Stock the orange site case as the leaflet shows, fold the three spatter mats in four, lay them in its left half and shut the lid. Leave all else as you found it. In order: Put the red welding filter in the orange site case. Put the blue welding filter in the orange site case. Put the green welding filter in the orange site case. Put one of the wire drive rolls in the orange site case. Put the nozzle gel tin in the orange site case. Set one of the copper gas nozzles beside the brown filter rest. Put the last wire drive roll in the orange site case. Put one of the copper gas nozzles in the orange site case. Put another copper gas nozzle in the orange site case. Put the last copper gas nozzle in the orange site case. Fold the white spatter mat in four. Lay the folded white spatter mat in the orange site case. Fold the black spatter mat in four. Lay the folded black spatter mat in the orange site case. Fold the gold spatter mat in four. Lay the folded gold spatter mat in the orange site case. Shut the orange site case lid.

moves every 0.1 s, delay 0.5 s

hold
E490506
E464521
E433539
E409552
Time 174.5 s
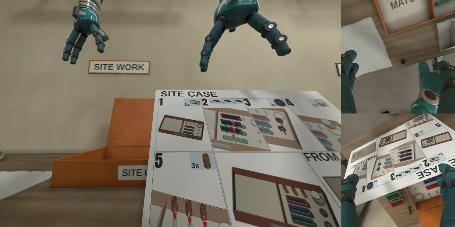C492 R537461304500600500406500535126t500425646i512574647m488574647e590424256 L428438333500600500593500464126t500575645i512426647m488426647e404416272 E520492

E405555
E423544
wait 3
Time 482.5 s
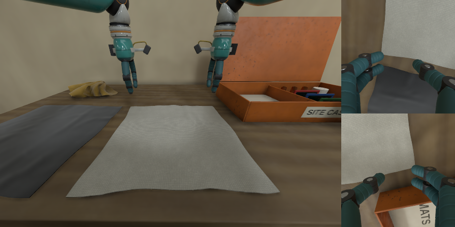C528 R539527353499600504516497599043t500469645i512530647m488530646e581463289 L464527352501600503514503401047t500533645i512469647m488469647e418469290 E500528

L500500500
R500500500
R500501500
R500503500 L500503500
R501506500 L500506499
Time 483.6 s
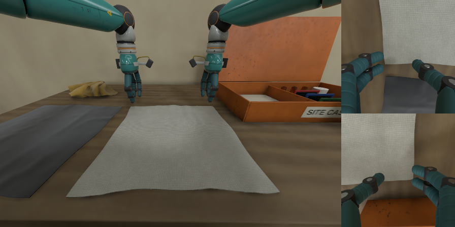C528 R538536356500600500501500600044t500469645i512530647m488530646e573469291 L465536355500600500499500400046t500532645i512469647m488469647e425473291 E500528

R501508500 L500508498
R501505500 L500505499
L500502500
hold
hold
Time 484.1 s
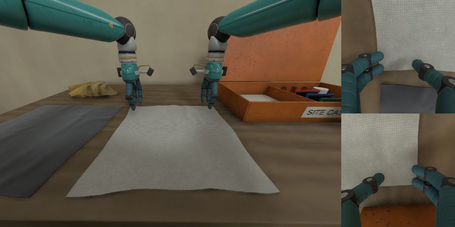C528 R539543355500600500501500600044t500469645i512530647m488530646e573473291 L465543354500600500499500400046t500532645i512469647m488469647e425477291 E500528

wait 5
L500501500
R500501500 L500502500
R500503500 L500503500
R500504500 L500503500
R500503500 L500503500
R500503500 L500503500
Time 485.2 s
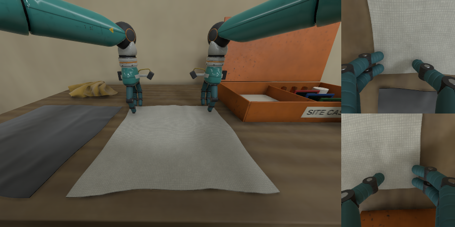C528 R539546355500600500501500600044t500469645i512530647m488530646e573474291 L465546353500600500499500400046t500532645i512469647m488469647e425478290 E500528

R500503500 L500503500
R500503500 L500503500
R500503500 L500504499
R500504500
hold
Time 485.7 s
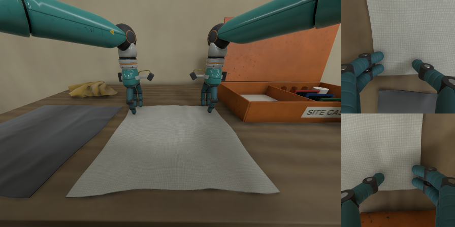C528 R539547355500600500501500600044t500469645i512530647m488530646e573475290 L465547353500600500499500400046t500532645i512469647m488469647e425478290 E500528

R500504500
Ri500501500 Lm500501500
Li500501500m500501501
Rm500501501
Rt500503499i500498500m500498500 L500503500t500496499i500503500m500503500
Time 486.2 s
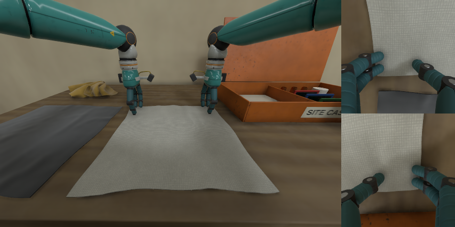C528 R539548355500600500501500600044t500469645i512530646m488530646e573476291 L465548354500600501499501400046t500532645i512469646m488469646e425479290 E500528

Rt500511497i500492499m500492499 Lt500486496i500511498m500510498
R500502499t500519495i500486497m500486497 Lt500476493i500518496m500518496
R500502499t500518495i500485497m500486497 L500502499t500478492i500518495m500518495
Rt500517494i500485496m500485496 Lt500484494i500515496m500515496
R500500500500500500500t500489504i500508503m500507503 L500500500t500515506i500491504m500491504
Rm500511504 Li500487505
Ri500512504m500511504 Lm500488504
Rt500494502i500507502m500507502 Li500492501m500492502
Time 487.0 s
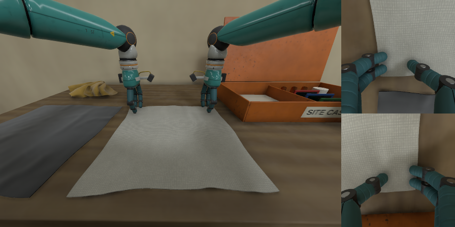C528 R539548356500600501501499600033t500475644i512526645m488526645e573476291 L465548354500600501499501400032t500523643i512475646m488474645e425479290 E500528

Ri500505501m500505501 Lm500494502
Rt500498501i500505501m500505501 Li500495501m500494502
Li500497501
Rt500499500
R500504501t500501500 L500504501m500494501
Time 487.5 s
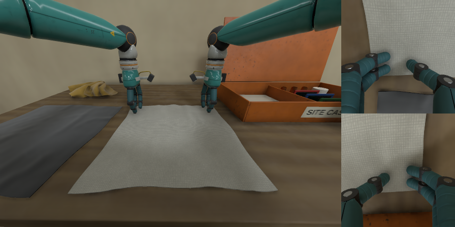C528 R539548355500600501501499600029t500476645i512522646m488522646e573476291 L465548353500600500499500400028t500524645i512478646m488479646e425479290 E500528

Rt500501500
Li500499500
Rm500503502
Rt500501500 L499505500t500500501
R500505500t500505499i500498500m500498500 Lt500495499i500503499m500501500
Rt500515495i500490497m500490497 Lt500485495i500512497m500510497
R500504500t500522491i500483495m500483495 Lt500476490i500519494m500518494
Lt500479491i500518495m500518495
R500502499t500514494i500487496m500487496 Lt500485494i500514496m500514496
R501502499t500505500i500494499m500494499 L500501500t500495500i500507499m500506500
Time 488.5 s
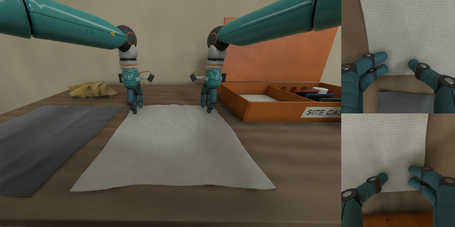C528 R539548356500600501501499600033t500475646i512525646m488524646e573476291 L465548354500600501499501400033t500525645i512474646m488476646e425479291 E500528

R501502500t500500502i500498501m500498501 L500502500t500500502i500502501m500503501
R501503500t500497503i500500501m500500501 L500503500t500502503i500500502m500501502
R500505500t500496503i500501501m500501501 L500505500t500504503i500499502m500500502
Rt500496503i500502502m500502502 Lt500504503i500498502m500498502
Rt500496502i500503502m500503502
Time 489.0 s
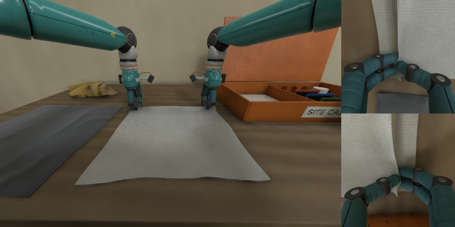C528 R539549355500600501501499600000t500495638i512510642m488510642e573476290 L465549353500600500499500400000t500504638i512491642m488491642e425479290 E500528

Rt500495503i500504503 Lt500503502i500497502m500497502
Ri500504502m500504502 Lt500504502i500496502m500496502
Rt500494503i500505503m500505503 L500505500t500506502i500494502m500494502
R501505500t500492503i500506503m500505503 Lt500509503i500493503m500493503
Rt500492503m500506503 L500505500i500493502m500492503
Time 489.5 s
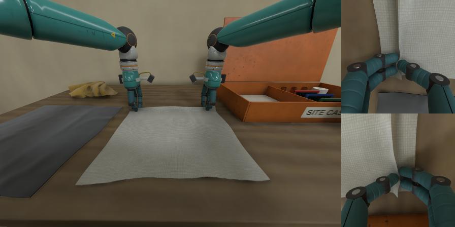C528 R539549356500600501501499600000t500492642i512509643m488510643e572476291 L465548354500600501499501400000t500507642i512492644m488492643e426479290 E500528

R501505500t500491502i500507502m500506502 L499504500t500509503i500493502m500492503
R500504500t500494502i500505502m500505502 Lt500506503i500495502m500494503
Rt500499501i500501501m500501501 Lt500501501i500500501m500498501
Rt500506498i500496499m500496499 Lt500494498i500505499m500503499
Rt500513495i500491497m500492497 L500505500t500489496i500509497m500508498
Rt500515494i500489496m500489496 L500504500t500489496i500509497m500508498
Rt500517492i500487495m500487495 Lt500485493i500512495m500511496
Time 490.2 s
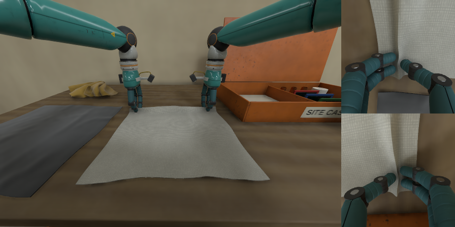C528 R539548356500600501501499600007t500487644i512512645m488512645e573476291 L465548354500600500499500400008t500513644i512487645m488489645e425479291 E500528

Rt500516492i500487495m500487495 L499503499t500486493i500512496m500511496
R501504500t500517491i500486494m500486494 Lt500483490i500513494m500513494
Rt500518490m500485494 L499504500t500483490i500514494m500514494
Ri500486494
R501505500 L499505500
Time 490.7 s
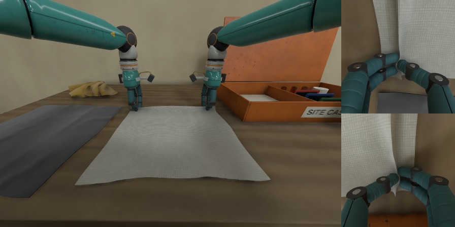C528 R539548356500600501501499600000t500493642i512508644m488508644e573476290 L465548354500600500499500400000t500507642i512493644m488493644e425479290 E500528

Lt500482490
Ri500485493
hold
L499506500m500514494
hold
L499505500
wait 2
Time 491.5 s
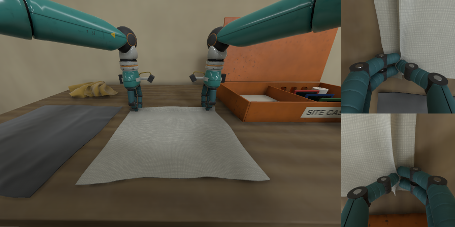C528 R539549356500600501501499600000t500493642i512507644m488508644e572476291 L465548354500600500499501400000t500506642i512494644m488494644e425479291 E500528

R501501499 L499501499
R501496498 L499496498
R501489497499500500500t500519490m500485493 L499490497i500514493
R501483496m500486493 L500483496
R501483493 L500482493t500482489
R500484492i500485493m500485493 L500484492
R500484491 L499485491
R500484490499500500500 L500484490m500514493
R501485490 L500484490
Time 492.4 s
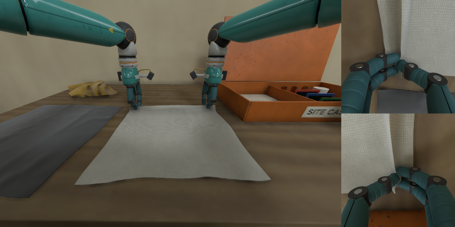C528 R539545355500600500501500600000t500494642i512506644m488507644e574475290 L465545352500600500499500400000t500505642i512494644m488494644e424478290 E500528

R501485490 L499485490
R500486489 L499486489
R500487488 L500487488
R501489486 L500488487
R501490485 L500489485
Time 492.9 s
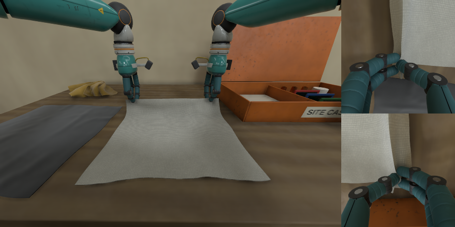C528 R539536350500600500501500600000t500494642i512506644m488506644e580470289 L465536348500600501499501400000t500505642i512494644m488494644e418473289 E500528

R500491484e512491496 L500491484499500501500
R500492483 L499493483
R500493483 L499493483
R500493483 L499492483
R501493482 L500493482
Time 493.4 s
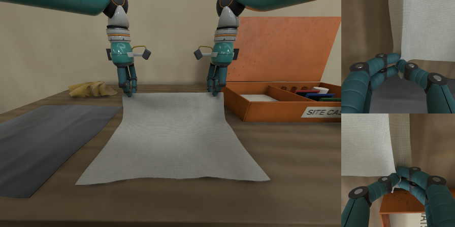C528 R539528343500600500501500600000t500494642i512506644m488506644e587466287 L465528341500600501499501400000t500505642i512494644m488494644e412470288 E500528

R501493482t500519489 L500493482
R500493482 L500493483
R500494483 L499493483
R501494485 L500494485
R501495487 L500495487
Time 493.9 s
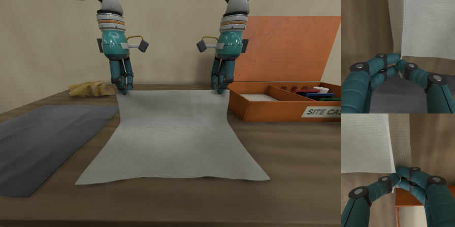C528 R539523334500600500501500600000t500494642i512506644m488506644e593462285 L465523332500600500499500400000t500505642i512494644m488494644e406467286 E500528

R500496491 L500496490
R500497494 L499497493
R500499497 L499499497
R500500499
hold
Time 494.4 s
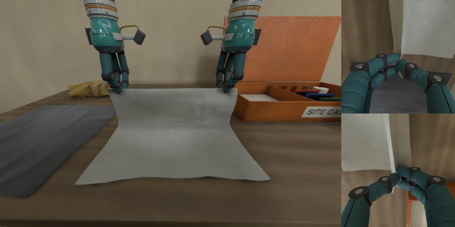C528 R539520325500600500501500600000t500494642i512506644m488507644e599460282 L465520323500600500499500400000t500505642i512494644m488494644e401465284 E500528

hold
hold
hold
R500502496 L500501496
R500503492 L500503492
R500505487 L500505488
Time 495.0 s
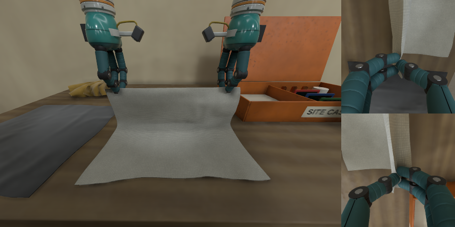C528 R539519323500600500501500600000t500494642i512506644m488507644e600459281 L465518321500600500500500400000t500505642i512494644m488494644e400465283 E500528

R500506484 L500507484
R500507483 L500507483
R500507483 L501507483
R500508483499500500500 L501508483
R500509483e504500497 L500509483
R500509484 L500509484
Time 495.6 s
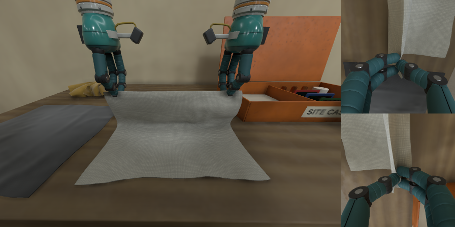C528 R539520319500600500501500600000t500494642i512506644m488507644e601460280 L465520317500600500499500400000t500505642i512494644m488494644e399465282 E500528

R500510485 L500510485
R500512485 L500511485
R500512486 L500512486
R500512486 L500512486
R500512486 L500513486
